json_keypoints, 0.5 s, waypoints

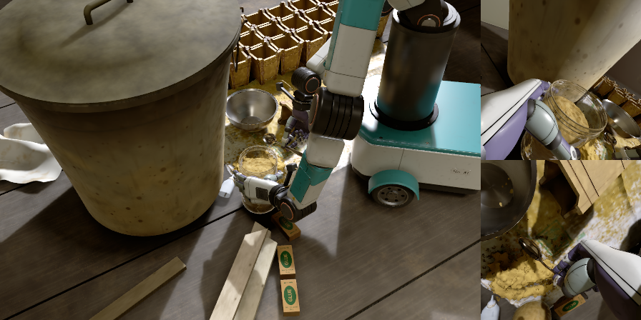R 336 64 68, 39 73 -56, -42 -40 -82, 0, tips 16 41 121, 24 53 121, 6 54 123, -8 29 64, -17 31 56. L 387 253 135, 15 -88 -44, -98 -19 6, 93, tips 11 11 120, 22 -113 114, 3 -106 122, -13 -105 119, -28 -97 101. Camera 184 1193 1204, 18 -67 -72, -98 -22 -4
{"right": {"points": [288.6, -23.7, 135.6, 339.9, 67.8, 76.5, 331.6, 59.8, 60.2], "thumb": [16.3, 40.8, 121.0], "index": [23.9, 53.3, 120.8], "middle": [5.9, 54.3, 122.6], "ring": [-7.9, 29.0, 64.0], "little": [-17.2, 30.9, 56.4]}, "left": {"points": [370.0, 359.5, 187.7, 332.0, 242.5, 138.0, 442.8, 264.1, 131.3], "thumb": [11.3, 11.2, 119.6], "index": [21.9, -113.2, 114.1], "middle": [2.6, -105.9, 122.1], "ring": [-12.5, -104.8, 118.9], "little": [-28.0, -97.2, 100.7]}}

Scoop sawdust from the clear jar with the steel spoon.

{"right": {"points": [299.5, -18.4, 102.5, 335.7, 78.5, 40.8, 328.8, 68.8, 24.7], "thumb": [17.7, 52.8, 116.1], "index": [22.2, 46.3, 118.3], "middle": [5.6, 49.8, 120.6], "ring": [-8.2, 29.2, 63.1], "little": [-17.0, 31.0, 57.4]}, "left": {"points": [369.7, 359.5, 187.9, 332.9, 242.7, 138.2, 441.6, 263.9, 131.6], "thumb": [11.8, 7.4, 120.0], "index": [22.0, -113.7, 113.9], "middle": [4.0, -97.6, 123.6], "ring": [-12.5, -104.1, 119.1], "little": [-27.9, -97.0, 100.8]}}
